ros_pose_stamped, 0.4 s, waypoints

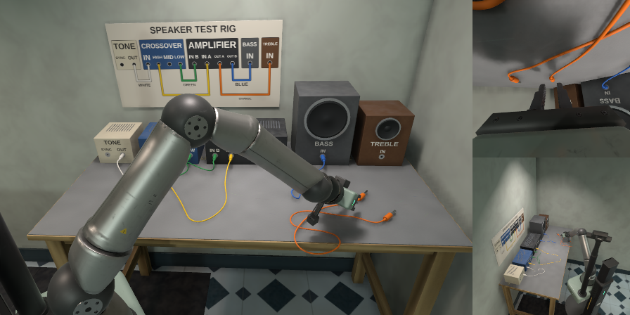R 751 -85 850, 81 9 -57, -10 99 0, 22. Base. Camera 45 -519 1431, 50 71 -49, 81 -59 -3
pose: {position: {x: 0.7513, y: -0.0852, z: 0.8498}, orientation: {x: -0.044, y: 0.886, z: 0.025, w: 0.461}}
gripper: {position: 0.0224}
base: {forward: 0.0000, left: 0.0000, turn_left: 0.000}

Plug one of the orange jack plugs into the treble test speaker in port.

pose: {position: {x: 0.7944, y: -0.0795, z: 0.8154}, orientation: {x: -0.016, y: 0.901, z: 0.010, w: 0.433}}
